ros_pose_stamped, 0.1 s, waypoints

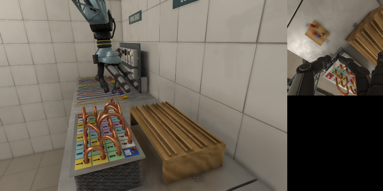R 599 80 179, 4 -6 -100, 61 -79 7, 22, tips 0 -24 176, 30 125 157, 0 21 178, -30 125 157. Camera 512 -628 382, 31 89 -32, 94 -33 -2
pose: {position: {x: 0.5986, y: 0.0802, z: 0.1787}, orientation: {x: 0.946, y: 0.324, z: 0.009, w: 0.033}}
gripper: {position: 0.0218}
thumb: {thumb_x: 0.0000, thumb_y: -0.0237, thumb_z: 0.1757}
index: {index_x: 0.0303, index_y: 0.1246, index_z: 0.1570}
middle: {middle_x: 0.0000, middle_y: 0.0214, middle_z: 0.1777}
ring: {ring_x: -0.0303, ring_y: 0.1246, ring_z: 0.1569}

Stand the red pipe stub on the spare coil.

pose: {position: {x: 0.6075, y: 0.1498, z: 0.1594}, orientation: {x: 0.906, y: 0.422, z: 0.016, w: 0.037}}
thumb: {thumb_x: 0.0000, thumb_y: -0.0242, thumb_z: 0.1754}
index: {index_x: 0.0303, index_y: 0.1242, index_z: 0.1573}
middle: {middle_x: 0.0000, middle_y: 0.0216, middle_z: 0.1776}
ring: {ring_x: -0.0303, ring_y: 0.1247, ring_z: 0.1571}
